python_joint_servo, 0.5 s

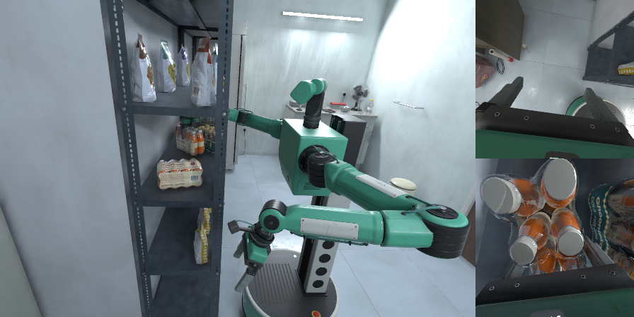R joints 89 55 -74 75 85 -104 71, 668 -469 1035, 0 1 -100, -79 -61 -1, 94. L joints 76 110 -82 129 -98 61 -158, 398 530 950, 39 0 -92, -1 -100 -1, 110. Torso joints 596. Base. Camera 464 1050 1518, -7 -92 -38, -100 5 6
right.servo_j([1.553, 0.959, -1.292, 1.301, 1.491, -1.814, 1.242])
right.gripper.move(0.094)
left.servo_j([1.327, 1.915, -1.429, 2.248, -1.715, 1.072, -2.764])
left.gripper.move(0.110)
torso.move(0.596)
base.move(0.000, 0.000, 0.000)

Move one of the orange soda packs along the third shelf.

right.servo_j([1.547, 0.958, -1.320, 1.190, 1.468, -1.774, 1.273])
right.gripper.move(0.110)
left.servo_j([1.326, 1.916, -1.433, 2.248, -1.717, 1.067, -2.765])
torso.move(0.597)
